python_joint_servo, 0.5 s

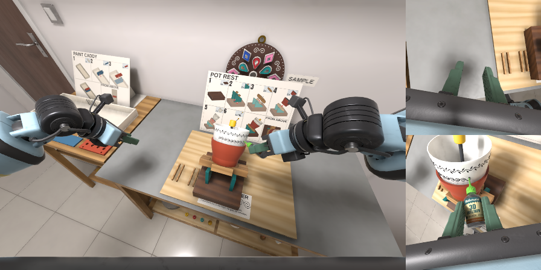R joints 97 60 -71 134 -109 68 56, 445 -159 1002, 40 41 -82, 38 -89 -26, 29. L joints 85 62 -63 116 -109 66 16, 526 249 955, 43 -32 -85, -59 -81 1, 34. Torso joints 435. Base. Head 0 47. Camera 178 0 1345, 68 0 -73, 0 -100 0
right.servo_j([1.699, 1.041, -1.239, 2.338, -1.897, 1.189, 0.973])
right.gripper.move(0.029)
left.servo_j([1.491, 1.080, -1.095, 2.031, -1.899, 1.157, 0.277])
left.gripper.move(0.034)
torso.move(0.435)
base.move(0.000, 0.000, 0.000)
head.move(0.000, 0.819)

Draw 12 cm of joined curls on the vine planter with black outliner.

right.servo_j([1.696, 1.032, -1.241, 2.348, -1.909, 1.194, 0.990])
right.gripper.move(0.026)
